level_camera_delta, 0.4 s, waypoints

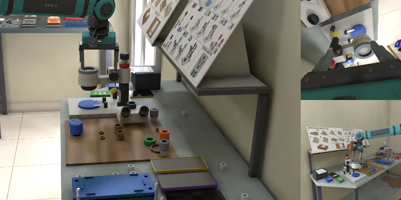R -162 447 1515, -2 97 24, -99 0 -10, 103. Camera 637, 1 35 94, 100 -4 0

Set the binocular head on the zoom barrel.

R624586401491489499503
